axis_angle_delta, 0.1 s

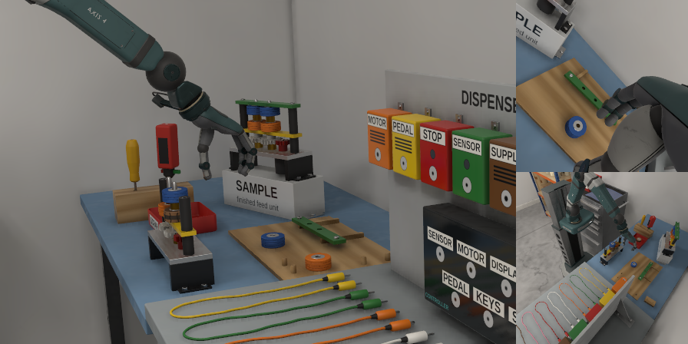R 618 27 998, -1 0 -100, 100 2 -1, 60, tips 15 9 124, 21 84 125, 4 84 125. Base. Camera 59 -1483 1320, 38 90 -20, 92 -40 -6

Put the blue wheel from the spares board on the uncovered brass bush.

position: 3.6 -0.2 -4.2; rotation: 0.30 -0.82 -0.49 0.7; gripper: 6.0; thumb: 0.0 0.0 0.0; index: 0.0 0.0 0.0; middle: 0.0 0.0 0.0
base: 0.0 0.0 0.0
